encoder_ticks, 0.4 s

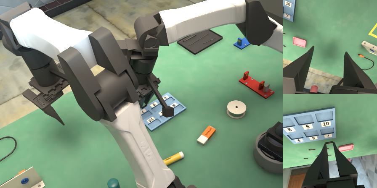R joints 59 52 44 70 108 58, 339 134 57, 39 4 -92, 2 100 5, 17. L joints -5 23 70 90 87 0, 374 320 154, -4 -6 -100, -9 99 -5, 75. Camera -164 480 706, 58 -40 -71, -66 -75 -12
2722,2640,2545,2848,3281,2713,17,1987,2305,2849,3067,3037,2047,75

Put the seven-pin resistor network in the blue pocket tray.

2731,2673,2533,2862,3303,2781,16,1987,2305,2849,3067,3037,2047,75
